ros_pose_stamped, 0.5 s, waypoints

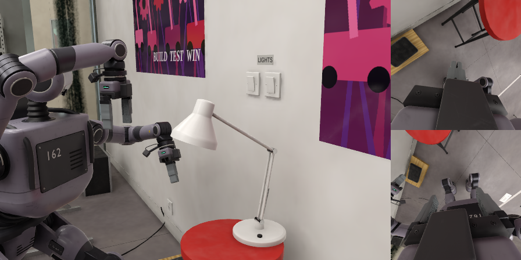R 341 18 970, 0 0 -100, 0 -100 0, 94. L 367 352 683, 34 -28 -90, 3 -95 30, 2. Camera 935 -904 1151, -35 92 -19, 94 35 -2
right_pose: {position: {x: 0.3405, y: 0.0183, z: 0.9695}, orientation: {x: -1.000, y: 0.000, z: -0.001, w: 0.001}}
right_gripper: {position: 0.0940}
left_pose: {position: {x: 0.3668, y: 0.3521, z: 0.6826}, orientation: {x: 0.973, y: 0.041, z: 0.170, w: 0.149}}
left_gripper: {position: 0.0024}

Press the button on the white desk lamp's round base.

right_pose: {position: {x: 0.3407, y: 0.0180, z: 0.9692}, orientation: {x: -1.000, y: 0.000, z: -0.001, w: 0.001}}
left_pose: {position: {x: 0.4166, y: 0.3041, z: 0.6514}, orientation: {x: 0.953, y: 0.075, z: 0.227, w: 0.184}}
left_gripper: {position: 0.0000}
